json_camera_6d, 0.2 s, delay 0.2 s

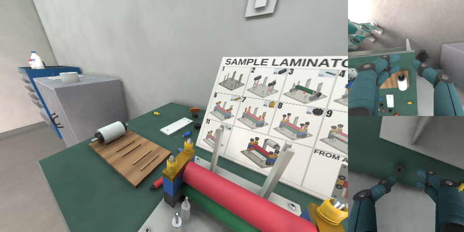R 495 22 365, 0 90 44, -97 -11 21, 37, tips 0 -28 145, 12 27 147, -12 27 147. L -388 -41 184, 0 90 43, -71 -31 63, 22, tips 0 20 145, 12 -19 146, -12 -19 147. Base. Head 0 26. Camera 266, 0 -90 -44
{"right": {"position": [0.495, 0.022, 0.365], "rotation": [-0.235, 0.429, -0.872, -0.972, -0.108, 0.209], "gripper": 0.037, "thumb": [0.000, -0.028, 0.145], "index": [0.012, 0.027, 0.147], "middle": [-0.012, 0.027, 0.147]}, "left": {"position": [-0.388, -0.041, 0.184], "rotation": [-0.703, 0.308, -0.641, -0.711, -0.305, 0.634], "gripper": 0.022, "thumb": [0.000, 0.020, 0.145], "index": [0.012, -0.019, 0.146], "middle": [-0.012, -0.019, 0.147]}, "base": [0.000, 0.000, 0.000], "head": [-0.001, 0.451]}

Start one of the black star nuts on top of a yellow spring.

{"right": {"position": [0.514, 0.054, 0.375], "rotation": [-0.218, 0.431, -0.875, -0.976, -0.100, 0.194], "gripper": 0.037, "thumb": [0.000, -0.028, 0.145], "index": [0.012, 0.027, 0.147], "middle": [-0.012, 0.027, 0.147]}, "left": {"position": [-0.388, -0.041, 0.184], "rotation": [-0.704, 0.308, -0.640, -0.710, -0.306, 0.634], "gripper": 0.023, "thumb": [0.000, 0.021, 0.145], "index": [0.012, -0.019, 0.146], "middle": [-0.012, -0.019, 0.147]}, "base": [0.000, 0.000, 0.000], "head": [-0.002, 0.451]}
